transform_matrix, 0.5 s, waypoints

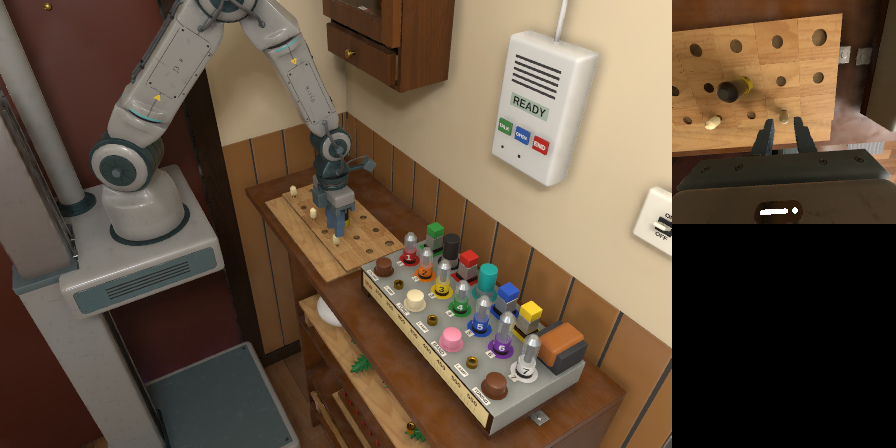R 435 -126 62, 0 0 -100, 1 -100 0, 28. Base. Camera 39 -954 776, 34 72 -61, 88 -46 -5
matrix: 1.000 0.015 -0.003 0.435 0.015 -1.000 -0.001 -0.126 -0.003 0.001 -1.000 0.062; gripper: 0.028
base: 0.000 0.000 0.000

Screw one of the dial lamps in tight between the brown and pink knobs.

matrix: 1.000 0.015 -0.003 0.435 0.015 -1.000 -0.001 -0.126 -0.003 0.001 -1.000 0.032
